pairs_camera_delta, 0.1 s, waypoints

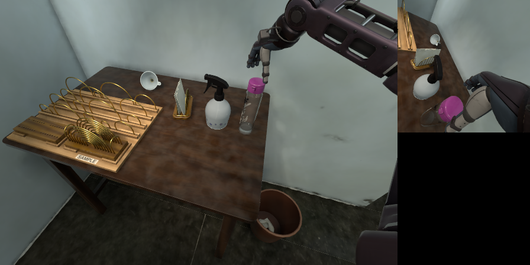R 169 -176 537, 1 70 72, -25 -69 68, 81, tips 12 -7 104, 17 86 105, 3 86 105, -10 86 102, -23 85 88. Base. Head -12 46. Camera 1245, 0 -70 -72

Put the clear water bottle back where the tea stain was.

position x=+10 y=+28 z=+29 grip=-1 thumb thumb_x=+0 thumb_y=+0 thumb_z=+0 index index_x=+0 index_y=+0 index_z=+0 middle middle_x=+0 middle_y=+0 middle_z=+0 ring ring_x=+0 ring_y=+0 ring_z=+0 little little_x=+0 little_y=+1 little_z=+0 | base forward=+0 left=-1 turn_left=+0.1 | head pan=+0.1 tilt=+0.0
